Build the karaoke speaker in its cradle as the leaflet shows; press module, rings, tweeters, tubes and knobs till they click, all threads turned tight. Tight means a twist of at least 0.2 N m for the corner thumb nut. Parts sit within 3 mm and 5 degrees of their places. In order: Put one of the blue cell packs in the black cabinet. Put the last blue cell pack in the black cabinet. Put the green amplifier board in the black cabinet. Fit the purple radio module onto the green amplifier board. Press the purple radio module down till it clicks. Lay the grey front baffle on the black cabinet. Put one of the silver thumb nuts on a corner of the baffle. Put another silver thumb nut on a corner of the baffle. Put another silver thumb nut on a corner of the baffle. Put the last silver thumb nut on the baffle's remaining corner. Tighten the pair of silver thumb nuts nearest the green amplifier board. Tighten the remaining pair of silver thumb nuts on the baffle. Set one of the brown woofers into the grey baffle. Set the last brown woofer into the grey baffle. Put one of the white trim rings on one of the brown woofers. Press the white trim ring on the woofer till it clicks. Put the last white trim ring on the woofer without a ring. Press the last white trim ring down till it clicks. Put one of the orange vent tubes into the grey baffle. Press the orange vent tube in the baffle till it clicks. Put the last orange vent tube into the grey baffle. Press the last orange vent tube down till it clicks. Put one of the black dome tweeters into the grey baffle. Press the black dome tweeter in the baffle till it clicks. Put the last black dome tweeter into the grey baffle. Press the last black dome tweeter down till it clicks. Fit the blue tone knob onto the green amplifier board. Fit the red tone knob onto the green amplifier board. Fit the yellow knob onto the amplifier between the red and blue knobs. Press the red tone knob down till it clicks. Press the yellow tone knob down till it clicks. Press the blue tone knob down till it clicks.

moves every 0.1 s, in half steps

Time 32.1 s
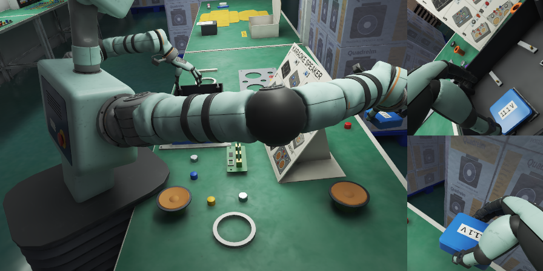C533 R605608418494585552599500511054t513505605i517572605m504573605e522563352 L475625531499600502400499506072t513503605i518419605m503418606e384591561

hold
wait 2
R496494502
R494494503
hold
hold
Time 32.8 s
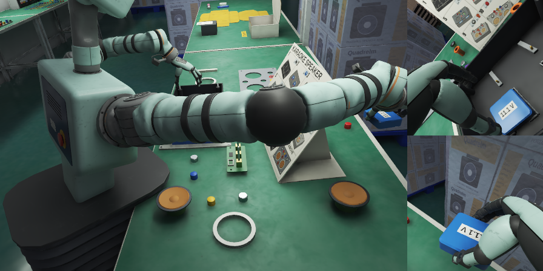C533 R604608419494585552599500512054t513505605i517572605m504573605e522563352 L475625531499600502400499506072t513503605i518419605m503418606e384591561

hold
B500502497
B499509489
B497518477
B495527465
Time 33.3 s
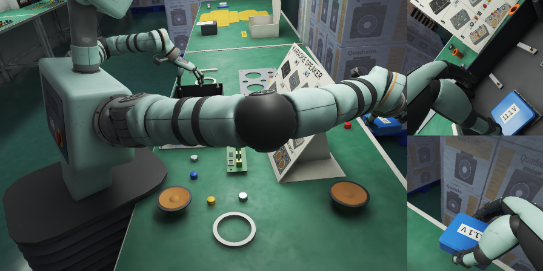C533 R601609412496585552600500507054t513505605i517572605m504573605e516563351 L477625531499600502401499511072t513503605i518419605m503418606e386591564

B494535454
B494542444
B493547437
B492551431
B492555427
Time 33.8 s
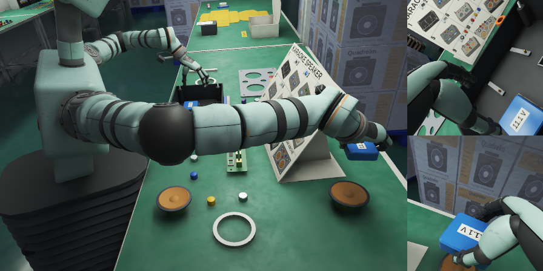C533 R575608386509585552599500483054t513505605i517572605m504573605e481563346 L482625531500600502406499534072t513503605i518419605m503418606e401591583

B493556425
B493556426
B492554428
B492551433
B493546440
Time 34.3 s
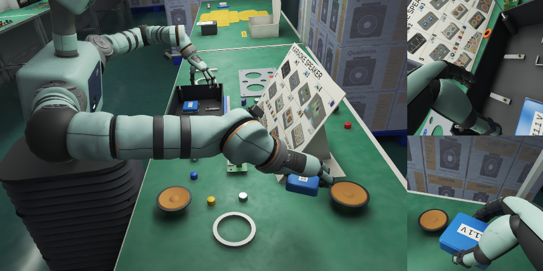C533 R538608365523585547590500457054t513505605i517572605m504573605e437563352 L488625530500600502419499558072t513503605i518419605m503418606e426591601

B494539448
B495531457
B496524468
B498515480
hold
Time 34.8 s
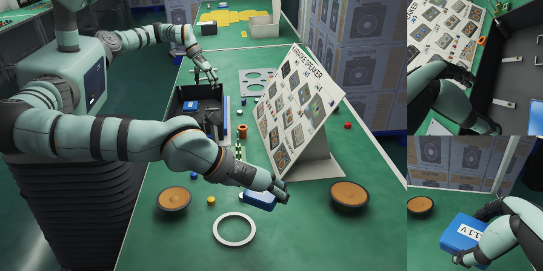C533 R520608359529585544584500446054t513505605i517572605m504573605e415563359 L492625529501600502427499568072t513503605i518419605m503418606e441591608

hold
hold
hold
hold
hold
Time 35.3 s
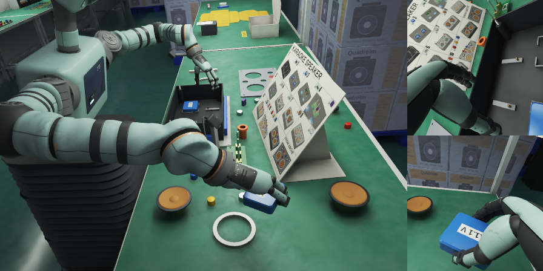C533 R521608358528585544584500446054t513505605i517572605m504573605e414563359 L492625528501600502427499568072t513503605i518419605m503418606e441591608

hold
hold
hold
R509512505
R522532512
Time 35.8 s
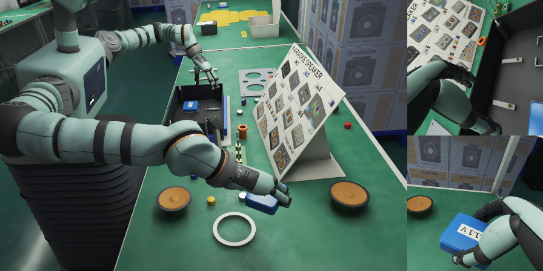C533 R522611359528585544584500446054t513505605i517572605m504573605e416563360 L492625528501600502427499568072t513503605i518419605m503418606e441591608

R536554520
R546568524
R550576525501502499500
R553580525
R550578525
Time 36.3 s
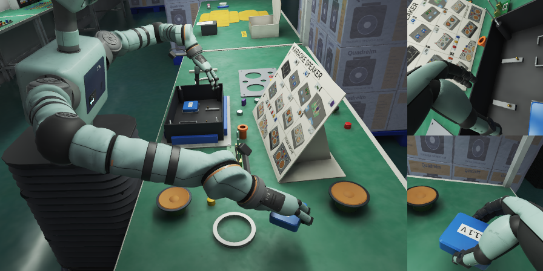C533 R536632365528585545584501446054t513505605i517572605m504573605e431572364 L492625528501600502427499568072t513503605i518419605m503418606e441591608

R548572525
R537556519499502499500
R526538513
R512516508
hold
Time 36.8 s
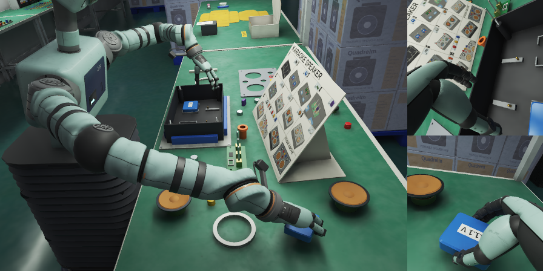C533 R544644369529585544584500445054t513505605i517572605m504573605e441584371 L492625528501600502427499568072t513503605i518419605m503418606e441591608

hold
hold
hold
hold
R497492500
hold
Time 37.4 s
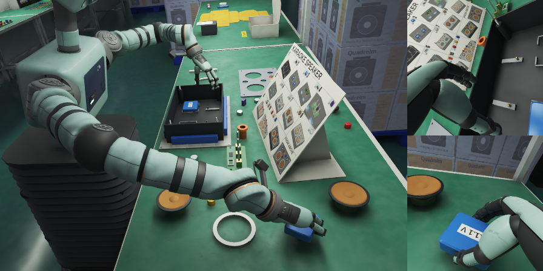C533 R544644369529585544584500445054t513505605i517572605m504573605e442584371 L492625528501600502427499568072t513503605i518419605m503418606e441591608

R496494502
hold
hold
R497516503499500499500
R499536504
R499534504
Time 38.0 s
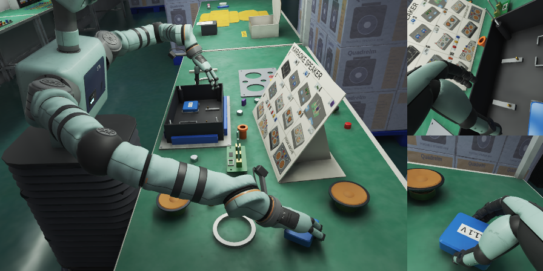C533 R544649369529585544584499445054t513505605i517572605m504573605e442586371 L492625528501600502427499568072t513503605i518419605m503418606e441591608

R497522503
R496508502
R496498502
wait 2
Rt501516499i500489500m500494500
Rt500506500i500496500m500498500
Rt500499500i500501500m500501500
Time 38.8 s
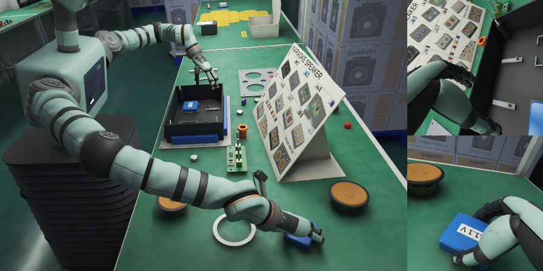C533 R544652369530585544584499445057t513504605i517573605m504573605e443589372 L492625528501600502427499568072t513503605i518419605m503418606e441591608

Rt500499500i500501500m500501500
Rt500499500i500502500m500502500
Rt500498500i500502500m500503500
Rt500495500i500506500m500507500
Rt500490500i500511500m500514500
Rm499515500
Ri500505499m499512499
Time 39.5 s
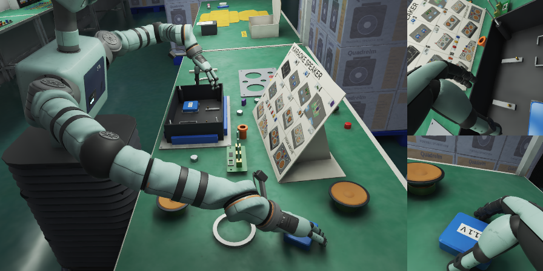C533 R544652369530585543584499445080t513493604i518586605m504589605e443589372 L492625528501600502427499568072t513503605i518419605m503418606e441591608

hold
hold
R497494503m500496500
R497482503m500495501e506488505
R496470502m500495501
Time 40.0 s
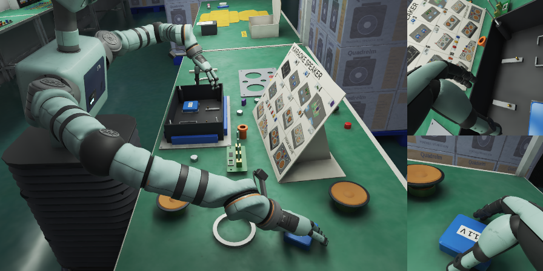C533 R544650369530585544583499445080t513492604i517583606m503589605e443587372 L492625528501600502427499568072t513503605i518419605m503418606e441591608

R496464502
R497468503496500502500
R499476504486500509500
R500482508474498519500
R502480510459498530500
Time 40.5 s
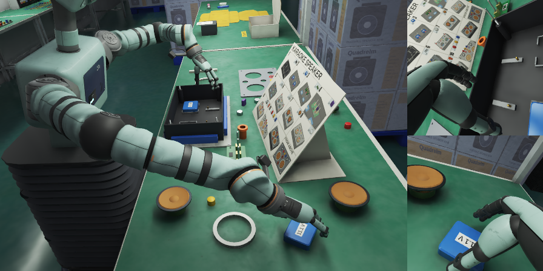C533 R544644369520593531584500446080t513492604i517583606m503587605e445579374 L492625528501600502427499568072t513503605i518419605m503418606e441591608

R502478507449500534500
R500478506453500530500
R499482504465500522500
R497490503481500512500
hold
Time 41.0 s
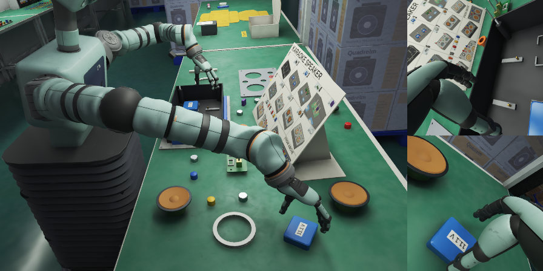C533 R544641369501600500584499446080t513492604i517583606m503587605e453572385 L492625528501600502427499568072t513503605i518419605m503418606e441591608

hold
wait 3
R496498502
hold
hold
hold
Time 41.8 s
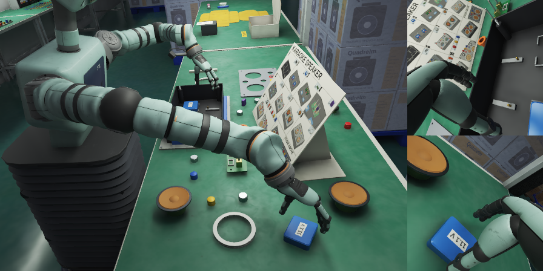C533 R544641369501600500584499446080t513492604i517583606m503587605e453572385 L492625528501600502427499568072t513503605i518419605m503418606e441591608

R496520499500502500500t500506500i500500499m500495500
R496542499i500500499
R497546500500502500500t500505500i500500499m500495500
R497540500t499505500i500502499m500495500e515530516
R496522502500500500500t499506500i500503498m500495500
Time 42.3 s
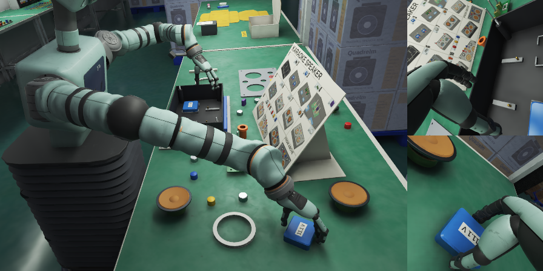C533 R544651369500600500583500445068t513499604i517579607m503581605e456578387 L492625528501600502427499568072t513503605i518419605m503418606e441591608

Ri501505498m500495500
Rt500505500i501508498m500495500
Rt501500500m500495500
R497496500t500499500m500495500
Rt500505500i499500500m500499500
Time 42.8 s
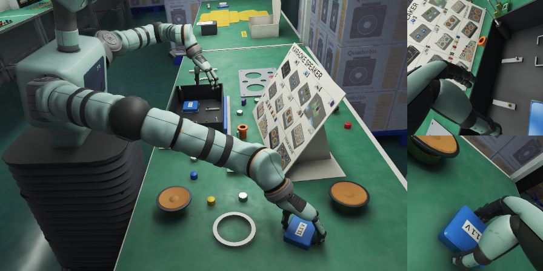C533 R544652369500600500583500445064t513503604i518586605m503574605e456578387 L492625528501600502427499568072t513503605i518419605m503418606e441591608

Rt500514500i499493502m500498500
Rt501522498i499488502m500496499
Rt501521498i500488502m500492499
Rt500519497i500491501m500488498
R496492502t500519497i500492501m500486498
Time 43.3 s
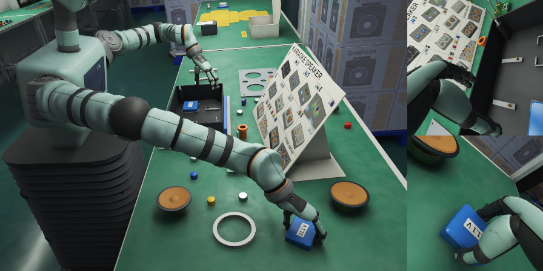C533 R544652369500600500583500445056t513509605i517579607m503576605e456578387 L492625528501600502427499568072t513503605i518419605m503418606e441591608

R495472506
R491450513500498500500
R473442541500494500500
R457440569500492500500e471436478
R449442587500490500500
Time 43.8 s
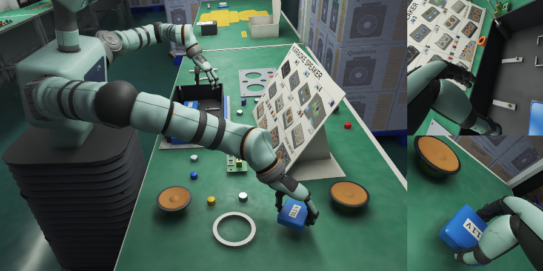C533 R539641377500600500585500448055t513509605i517578607m503576605e451566383 L492625528501600502427499568072t513503605i518419605m503418606e441591608

R447446592500488500500
R445452594500488503500
R444456595500488503500
R443462600501488501500t499520497i500494501m501487499
R443470600501488501500
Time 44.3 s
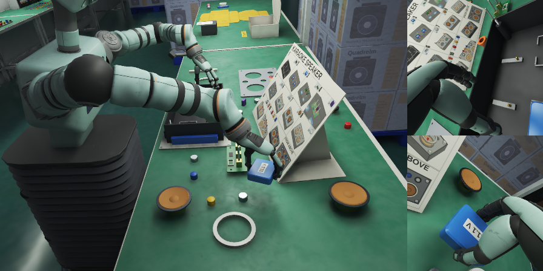C533 R524630403501600500591499458055t513509605i517578607m503576605e443552381 L492625528501600502427499568072t513503605i518419605m503418606e441591608

R441478601501488501500e502470521
R440486603501488501500e509474528
R441496601501488501500e515478533
R441502601500488503500
R441506601500486503500
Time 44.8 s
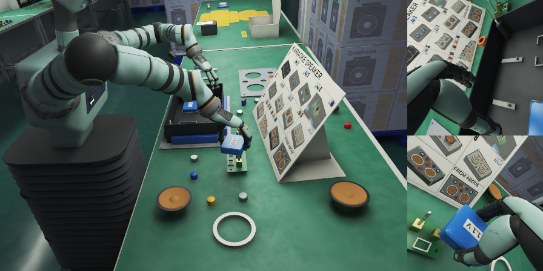C533 R509627430500600500595500468055t512509605i517578607m503576605e445545388 L492625528501600502427499568072t513503605i518419605m503418606e441591608

R440508603500486500500
R440506603500488500500
R440502600501488501500
R441496598501488501500
R441492598501488501500
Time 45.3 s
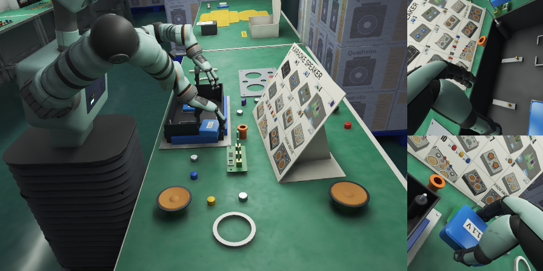C533 R493629458500600500598500480055t512509605i517578607m503576605e453541405 L492625528501600502427499568072t513503605i518419605m503418606e441591608

R443488600501486501500e514480587
R443484600500486500500
R441482598500488500500
R442484594501488501500
R453496579501490501500
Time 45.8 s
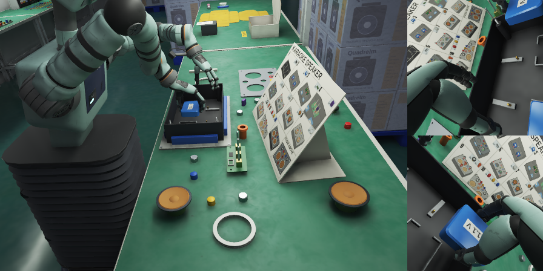C533 R477626486500600499600500492055t512509605i517578607m503576605e453535431 L492625528501600502427499568072t513503605i518419605m503418606e441591608

R462516561503492500500
R477546533
R490568510
R497566500
R499550499
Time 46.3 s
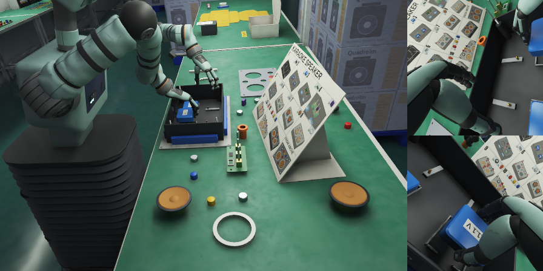C533 R472640495500600500600500495055t512509605i517578607m503576605e457544444 L492625528501600502427499568072t513503605i518419605m503418606e441591608

R497526497
hold
hold
hold
hold
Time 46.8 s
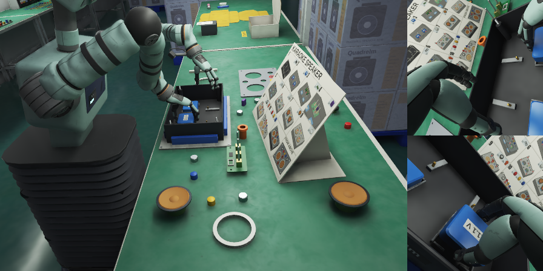C533 R472643495500600500600500495055t512509605i517578607m503576605e459546445 L492625528501600502427499568072t513503605i518419605m503418606e441591608

hold
R498496496
R500496494
hold
hold
hold
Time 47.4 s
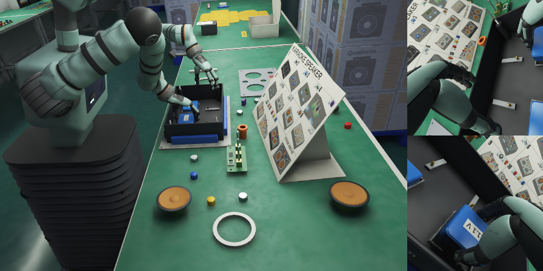C533 R472643495500600500600500495055t512509605i517578607m503576605e459546445 L492625528501600502427499568072t513503605i518419605m503418606e441591608

R498502496495500506500
R496508493490500510500
R494510495493500510500
R497510497496500507500
R500506500
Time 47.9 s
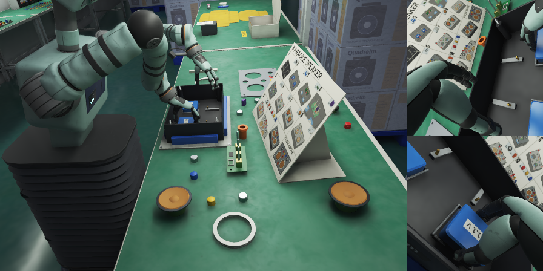C533 R471647494493600495600507495055t512509605i517578607m503576605e460548445 L492625528501600502427499568072t513503605i518419605m503418606e441591608

R503500503
R500498500501500496500
R497500497504500493500
R497502497507500493500
R497502497507500493500
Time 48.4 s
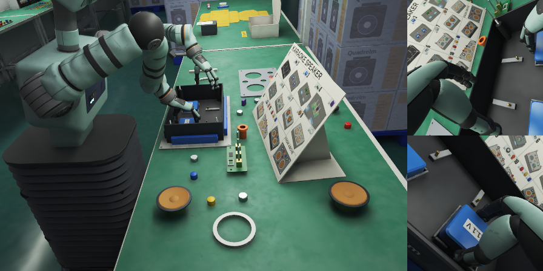C533 R472648494497600498600503495055t512509605i517578607m503576605e460549446 L492625528501600502427499568072t513503605i518419605m503418606e441591608

R496504496
R494508497503500497500
R496504499
hold
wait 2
Lt500503499i500495498m500498499
